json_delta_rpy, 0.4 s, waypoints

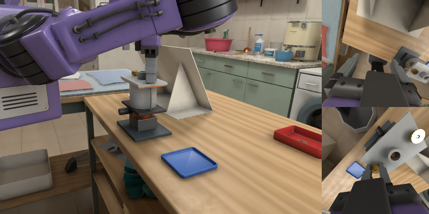R 393 -176 190, 0 0 -100, 73 69 0, 24. L 490 145 259, 0 0 -100, 0 -100 0, 94. Base. Camera -65 -711 328, 65 70 -31, 74 -68 2

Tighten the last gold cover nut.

{"right": {"position": {"x": 0.0, "y": 0.0, "z": 1.1}, "rotation": {"roll": 0.0, "pitch": 0.0, "yaw": -64.4}, "grip": 0.00}, "left": {"position": {"x": -0.1, "y": 0.4, "z": -0.3}}, "base": {"forward": 0.0, "left": 0.1, "turn_left": 0.0}}
